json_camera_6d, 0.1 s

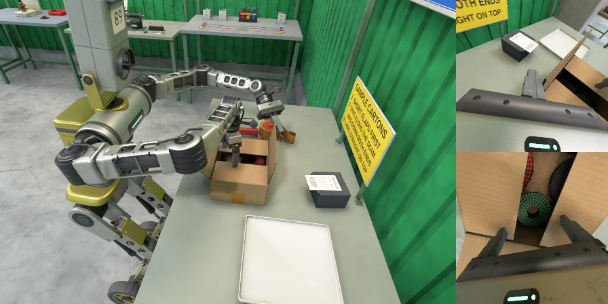R 6 10 986, -2 78 63, 34 60 -72, 108. L 208 -89 1027, 39 87 -29, -89 28 -37, 0. Base. Camera 753, 2 -77 -63
{"right": {"position": [0.006, 0.010, 0.986], "rotation": [0.939, -0.201, 0.280, 0.343, 0.598, -0.725], "gripper": 0.108}, "left": {"position": [0.208, -0.089, 1.027], "rotation": [0.242, -0.404, -0.882, -0.887, 0.276, -0.370], "gripper": 0.000}, "base": [0.000, 0.000, 0.000]}

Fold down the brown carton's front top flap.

{"right": {"position": [0.006, 0.010, 0.986], "rotation": [0.939, -0.202, 0.279, 0.343, 0.598, -0.724], "gripper": 0.108}, "left": {"position": [0.169, -0.099, 1.027], "rotation": [0.242, -0.404, -0.882, -0.889, 0.271, -0.368], "gripper": 0.000}, "base": [0.000, 0.000, 0.000]}
